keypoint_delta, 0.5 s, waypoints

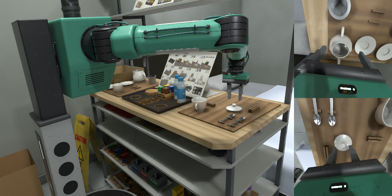R 402 349 998, 0 100 0, -77 0 63, 40. L -93 285 1763, 0 100 -1, -81 -1 -59, 110. Base. Camera 427, -3 30 95, 100 8 0

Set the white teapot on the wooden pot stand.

R500500500500500500501500500 L495508518503501497496499506 B500500500
